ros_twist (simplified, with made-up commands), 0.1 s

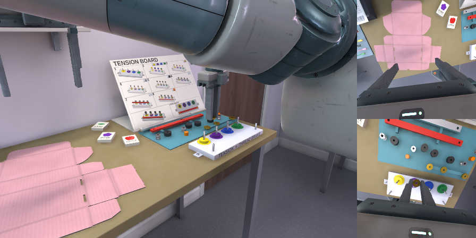R 472 -48 90, 0 -1 -100, 18 -98 1, 26. L 471 473 271, 0 0 -100, 0 -100 0, 128. Base. Camera -106 539 380, 75 -56 -35, -60 -80 0

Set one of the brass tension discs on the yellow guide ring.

right_twist: {linear: {x: -0.081, y: 0.161, z: -0.037}, angular: {x: 0.00, y: 0.00, z: 0.00}}
right_gripper: {position: 0.000}
left_twist: {linear: {x: 0.000, y: 0.000, z: 0.000}, angular: {x: 0.00, y: 0.00, z: 0.00}}
left_gripper: {position: 0.128}
cmd_vel: {linear: {x: 0.000, y: 0.000}, angular: {z: 0.00}}
